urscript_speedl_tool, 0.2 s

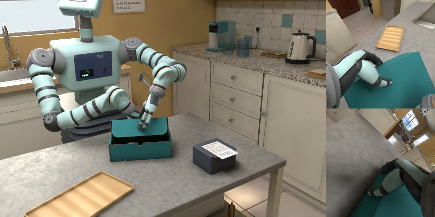R -110 559 1233, 0 100 0, 98 0 19, 60, tips 13 3 105, 18 75 105, 4 76 105. L -100 451 1102, -52 83 18, -7 -25 96, 51, tips 13 -9 105, 18 -71 106, 4 -74 105. Base. Camera 605, -1 34 94, 100 3 0

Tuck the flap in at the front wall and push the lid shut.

speedl(in_tool([-0.001, -0.002, 0.000, 0.00, 0.00, 0.00]), a=5) # right
rq_move(65) # right
set_thumb([0.000, 0.000, 0.000]) # right
set_index([0.000, 0.000, 0.000]) # right
set_middle([0.000, 0.000, 0.000]) # right
speedl(in_tool([0.000, 0.000, 0.000, 0.00, 0.00, 0.00]), a=5) # left
rq_move(103) # left
set_thumb([0.000, 0.000, 0.000]) # left
set_index([0.000, 0.000, 0.000]) # left
set_middle([-0.001, 0.014, 0.002]) # left
set_base([0.000, 0.000, 0.00])
